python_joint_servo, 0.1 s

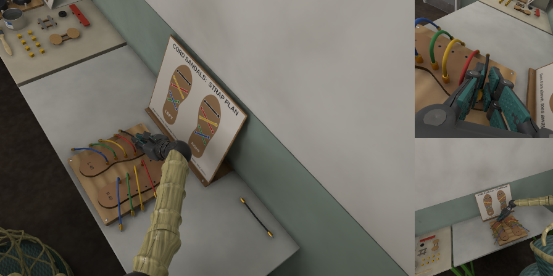R joints 108 40 64 96 -19 -52 -84, 738 -6 77, -23 80 -56, 96 28 1, 10. Torso joints 515. Base. Camera 456 -715 1206, 37 43 -82, 83 -55 8
arm.servo_j([1.883, 0.702, 1.114, 1.684, -0.327, -0.908, -1.461])
arm.gripper.move(0.010)
torso.move(0.515)
base.move(0.000, 0.000, 0.000)

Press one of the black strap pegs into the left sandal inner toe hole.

arm.servo_j([1.886, 0.707, 1.109, 1.677, -0.332, -0.920, -1.462])
arm.gripper.move(0.000)
